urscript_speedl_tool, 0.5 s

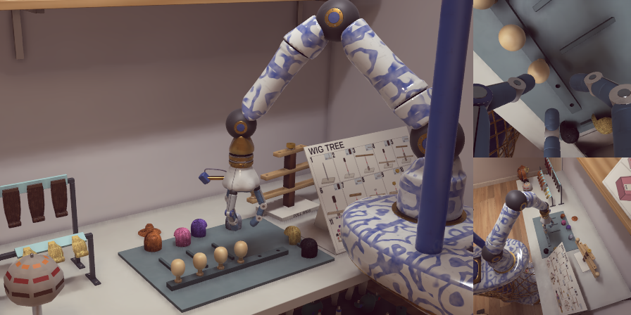R 18 622 1431, 1 100 0, 48 -1 88, 44, tips 0 -30 147, 26 15 147, -26 15 147. Base. Camera 747, 0 30 95, 100 -1 0

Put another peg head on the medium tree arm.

speedl(in_tool([-0.015, -0.028, 0.031, -0.01, -0.01, -0.08]), a=5)
rq_move(176)
set_thumb([0.000, 0.000, 0.000])
set_index([0.000, 0.000, 0.000])
set_middle([0.000, 0.000, 0.000])
set_base([0.000, 0.000, 0.000])
